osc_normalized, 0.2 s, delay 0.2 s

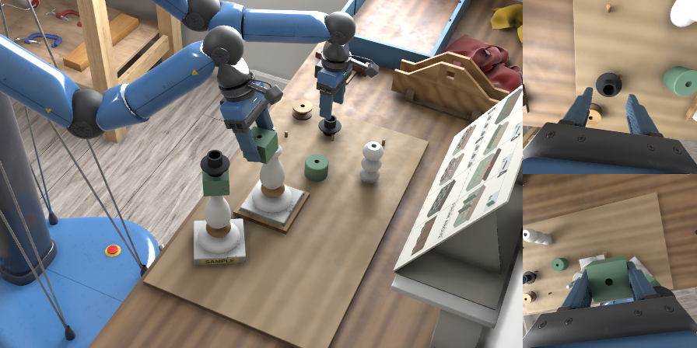R 647 11 274, 34 -1 -94, -3 -100 0, 56. L 657 390 102, 0 0 -100, -7 -100 0, 57. Base. Camera 1120 -967 1267, -31 64 -70, 90 44 1

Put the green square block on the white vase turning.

[-0.085, 0.108, 0.019, -0.002, -0.014, 0.009, 0.02, 0.000, 0.000, 0.000, 0.000, 0.000, 0.000, -0.22, 0.000, 0.000, 0.000]
